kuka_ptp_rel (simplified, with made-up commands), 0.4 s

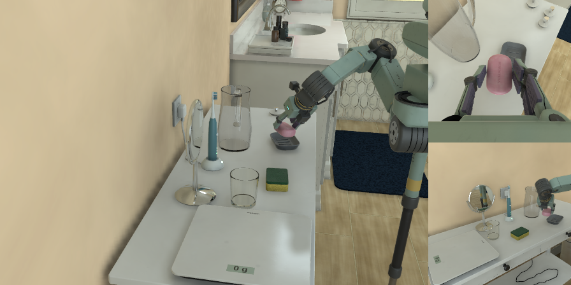R joints 100 111 -73 142 -101 106 118, 518 -274 119, 14 -68 -72, -98 -21 0, 53. Torso joints 563. Camera 966 1207 705, -13 -91 -40, -99 13 1

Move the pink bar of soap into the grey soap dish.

PTP_REL {A1 3.48, A2 -1.68, A3 -8.78, A4 -5.14, A5 -6.68, A6 -1.90, A7 1.31}
GRIP(41.3)
SET_torso({t1 -1.2})
